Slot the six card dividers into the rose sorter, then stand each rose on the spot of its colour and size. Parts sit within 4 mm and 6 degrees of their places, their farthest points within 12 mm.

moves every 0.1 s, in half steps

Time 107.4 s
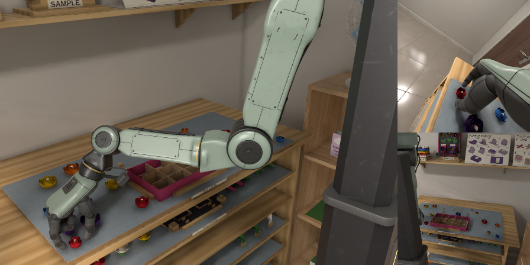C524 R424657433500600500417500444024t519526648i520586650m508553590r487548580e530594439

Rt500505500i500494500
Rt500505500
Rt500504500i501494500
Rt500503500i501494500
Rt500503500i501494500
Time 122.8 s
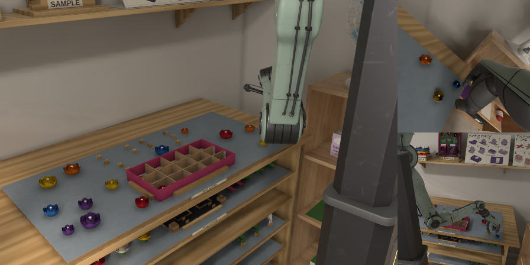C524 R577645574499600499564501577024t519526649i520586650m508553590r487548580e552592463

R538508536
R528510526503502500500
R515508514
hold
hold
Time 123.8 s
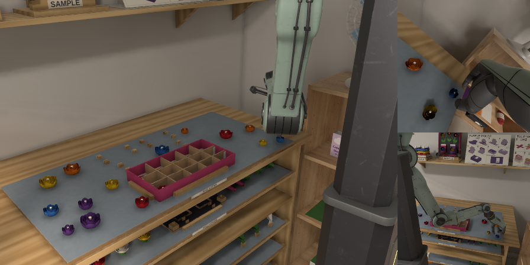C524 R583650581500600500566500575024t519526649i520586650m508553590r487548580e554589470

R492538511
R494532505500500500500
R496524502
hold
R500504500
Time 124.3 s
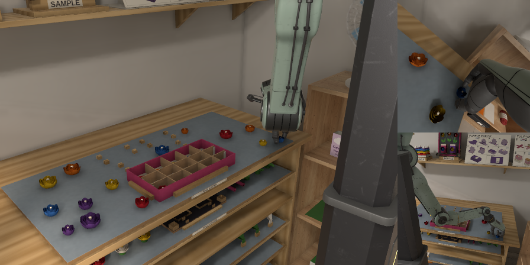C524 R581657583500600500566500575024t519526649i520586650m508553590r487548580e554588473

hold
hold
Rt500504500i500498500
Rt500507500i500495500
hold
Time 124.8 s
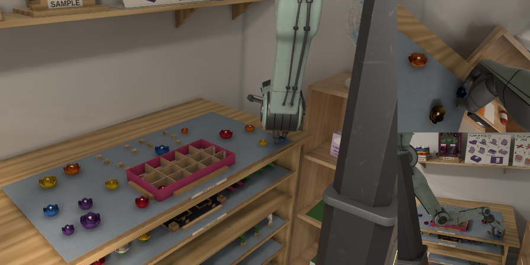C524 R581658583500600500566500575018t519531649i520583650m508552590r487548580e554588473

Rt500505500i500495500
Rt500505500i501495500
Rt500505500i501495500
Rt500502499i500498499
Rt500503499i500496499m500500497r500500497
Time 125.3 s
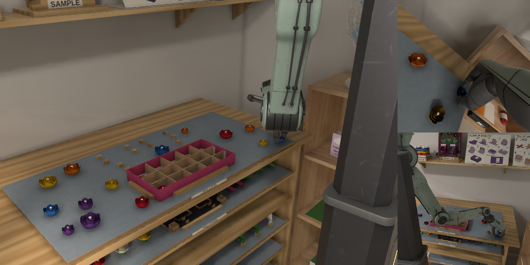C524 R581658583500600500566500575013t519534649i520580650m508552590r487548579e554588473

R500496500m500499496r500500496
R500480500t501506499i501494499
R498460499m500500496r500500497
R492442491
R479434481t500505499m500501497r500501498
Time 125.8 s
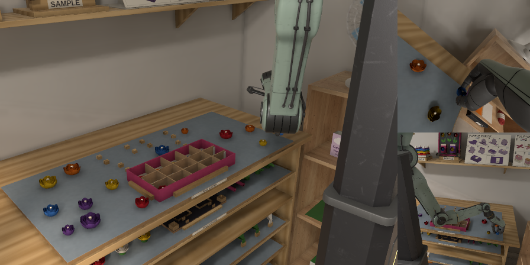C524 R580648582500600500566500575012t520534649i521579650m508552583r487549574e553589471

R453450462
R428474443
R417492434
R415498433
R415502433
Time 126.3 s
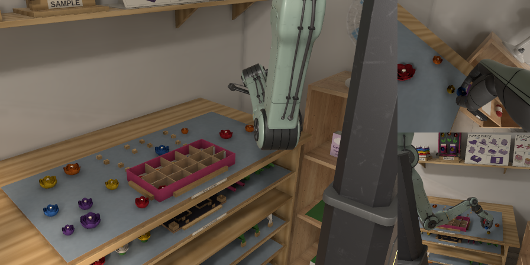C524 R560642566500600501566499575013t520534649i521579650m508553582r487549573e548594456

R415502433
R416502431
R415502430
R414502432
R414502432
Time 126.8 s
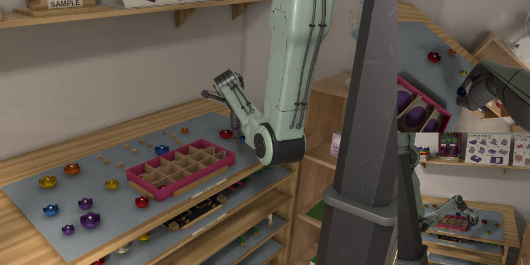C524 R537642548501600501566499575013t520534649i521579650m508553582r487549573e547596441

R415502433
R415502433
R418502436
R423504439
R434510448
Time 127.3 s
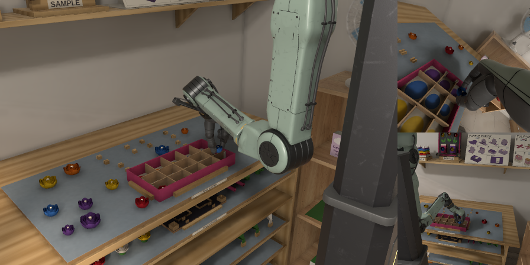C524 R515642530501600501566499575013t520534649i521579650m508553582r487549573e549596435

R449518458
R467524475
R484526488
R494518495
hold
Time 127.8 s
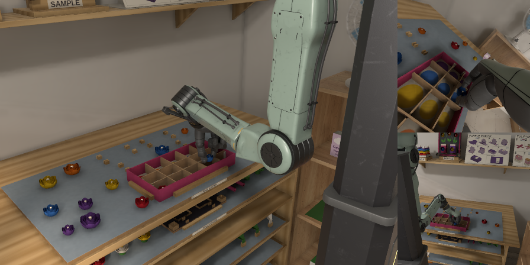C524 R509647525500600500566500575013t520534649i521579650m508553582r487549573e549596435

hold
hold
hold
R500500497
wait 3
Rt500495501i500501500m500500499r500500499
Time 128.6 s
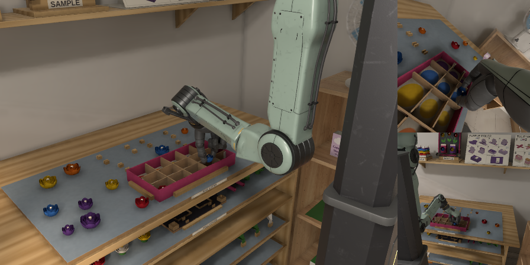C524 R509647525500600500566500575013t520534649i521579650m508553582r487549573e549596435

Ri499503500
Rt498494501
Rt498494501i500503501
Rt498494501i500503501
Rt499494501i501503501
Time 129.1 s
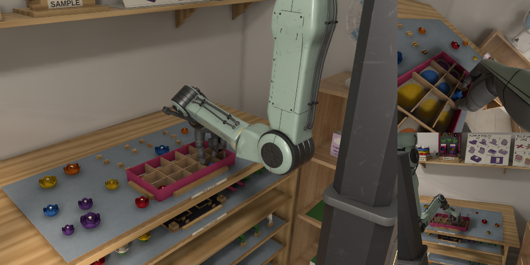C524 R509647525500600500566500575024t518525651i520584651m508553581r487549573e549596435

Rt499494500i501503500
Rt499494500i501503500
Rt499494500i501503500
Rt499494500i501503500
Rt499494500i501503500
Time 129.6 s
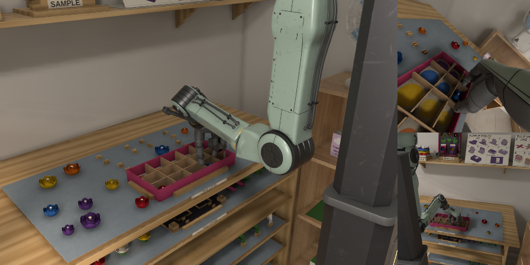C524 R509647525500600500566500575036t516516651i522589651m508553581r487549573e549596435

Rt499494500i501503501
R498498499t504484498i498494499m500500508r500499507
R489486492500498500500t504487498i498491499
R477474480500494500500t503491498i499488499
R459480461500490500500t501500499
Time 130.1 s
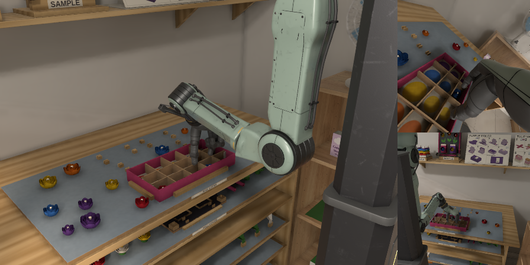C524 R505644522500600500563500577046t519501649i521580651m508553589r487548579e550596434

R442492444500486500500t500503500i500493500
R431502432498484499500t500505500i500493500
R425506430497482500500t500506500i501493500
R425508430499482502500i501493500
R428508433499482502500t500506500
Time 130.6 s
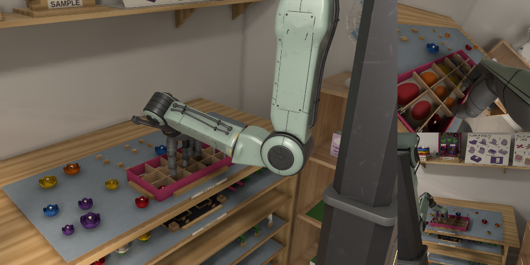C524 R486645503501600501551499586034t519508649i522570651m508553589r487548579e550596434

R436506439497484500500t500507500
R444504448497486500500t500507500
R456506459496490502500t500508500
R467504470498492503500t500508500
R484502485t500508500
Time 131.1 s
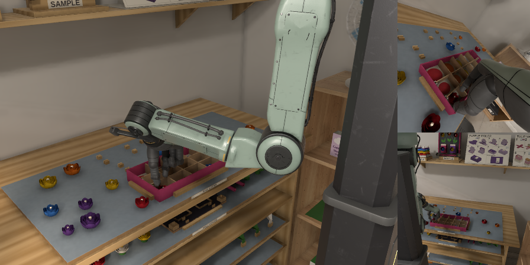C524 R474646492500600501541499591022t520520649i522568651m508553589r487548579e547596436

R495500496t500508500
Rt500508500
Rt500507500
Rt500507500
Rt500507500
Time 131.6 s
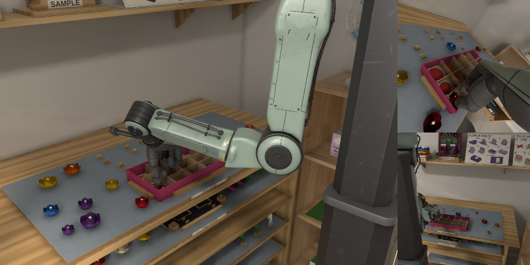C524 R474646492500600500541500591011t520531649i522568651m508553589r487548579e547596436

Rt500507500
Rt500506500
Rt500506500
Rt500506500
Rt500506500
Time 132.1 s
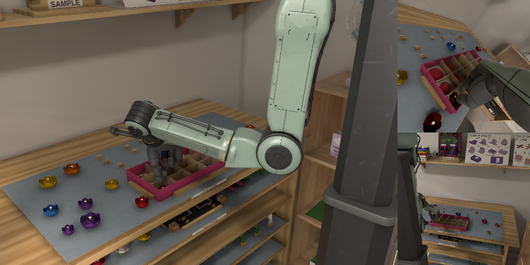C524 R474646492500600500541500591001t520540649i522568651m508553589r487548579e547596436

Rt499502499i500498499
Rt499503500i500500499
hold
R500502500t500502500
R500512500
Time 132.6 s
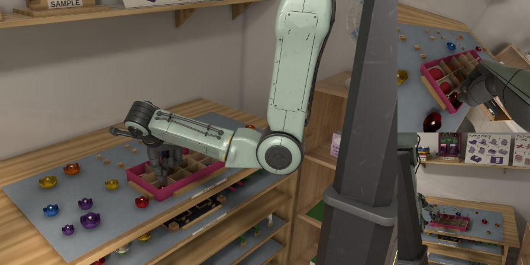C524 R474646492500600500541500591000t519544649i522568650m508553589r487548579e547596436

R500524500
R500526500
R500522500
R500518500
R500516500
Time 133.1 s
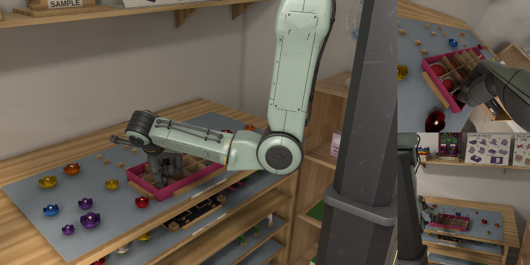C524 R474652492500600500541500591000t519545649i522568650m508553589r487548579e547596436

R501510498
R502504497i500502500
R504504495t500503499i500498499m500500499r500500499
R505504496t500504499i500496499m500499496r500500496
R505504496
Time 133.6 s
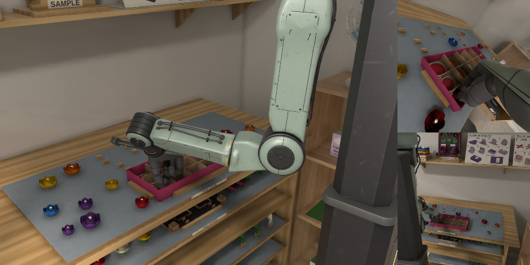C524 R475653491499600500541500591000t519546648i522567649m508552587r487548577e548596435

Rm500500496r500500496
R501498498m500500496r500500497
R500492500
R500478500t500501500i500499500m500500497r500501498
R500462500t500497501i500503501m500500503r500500506
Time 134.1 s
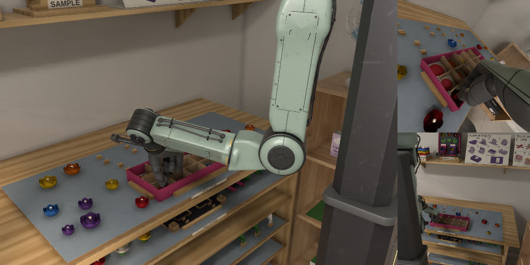C524 R475649491500600500541500591000t520548648i522565649m508552582r487549573e548596435

R511452496
R522450491
R527466488m499500505
R527486488t500499500
R519498492500500497500
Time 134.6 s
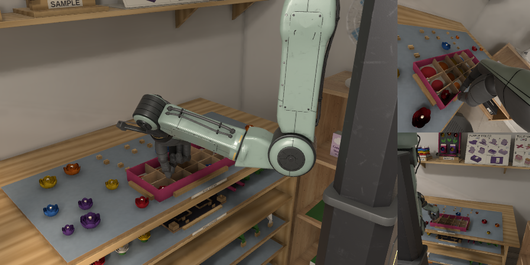C524 R481641488500600500541500591000t519545649i522568650m507552589r487548579e553596434

hold
hold
hold
R502502524
R508504549
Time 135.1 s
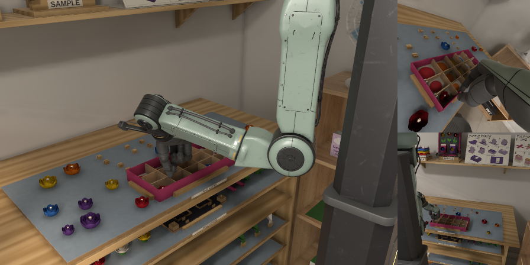C524 R481641491501600500541500591000t519544649i522568650m507552590r487548579e553596434

R517506571
R521508581502498501500
R522506574502490501500
R522504557502482501500
R519502537503472500500
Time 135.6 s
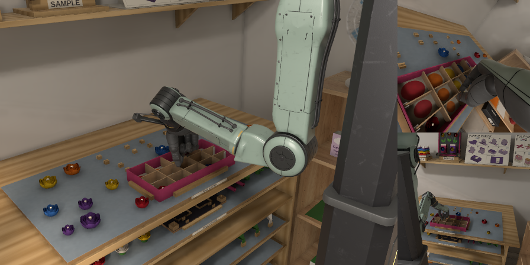C524 R486643510500600499532501595000t519544649i522568650m507552590r487549579e552596433

R514502521503466500500
R511502516502464501500
R509502514502462501500
R509502514502462501500
R510502513500462500500
